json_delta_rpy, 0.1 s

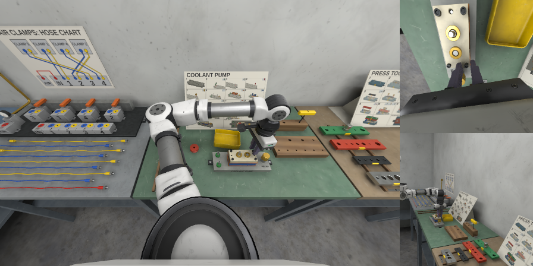R 575 -233 80, -1 0 -100, 98 18 -1, 19. Base. Head 0 49. Camera 248 0 560, 66 0 -75, 0 -100 0

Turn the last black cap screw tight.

{"arm": {"rotation": {"roll": 0.0, "pitch": 0.0, "yaw": 12.3}}}
